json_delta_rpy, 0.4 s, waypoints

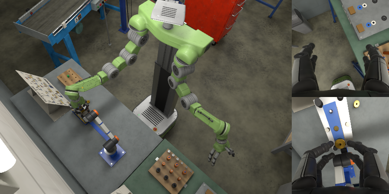R 656 -226 187, 0 0 -100, -97 24 0, 33, tips 18 -24 147, 18 25 147, -18 24 147, -18 -24 147. L 269 719 261, 17 47 -87, 91 -42 -5, 126, tips 18 74 147, 18 -74 147, -18 -74 147, -18 74 147. Base. Camera 845 541 1505, -39 -32 -86, -68 73 4

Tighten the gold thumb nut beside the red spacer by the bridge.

{"right": {"position": {"x": -15.7, "y": -3.7, "z": 0.0}, "rotation": {"roll": -0.1, "pitch": 0.0, "yaw": 53.0}, "index": {"index_x": 0.0, "index_y": -0.2, "index_z": 0.0}, "middle": {"middle_x": 0.0, "middle_y": -0.1, "middle_z": 0.5}, "ring": {"ring_x": 0.0, "ring_y": -0.1, "ring_z": 0.0}}, "left": {"position": {"x": 0.2, "y": 0.0, "z": -0.1}, "rotation": {"roll": -0.2, "pitch": 0.1, "yaw": 0.1}, "index": {"index_x": 0.0, "index_y": -0.1, "index_z": 0.0}, "middle": {"middle_x": 0.0, "middle_y": -0.1, "middle_z": 0.0}}, "base": {"forward": 0.0, "left": -0.2, "turn_left": 0.0}}
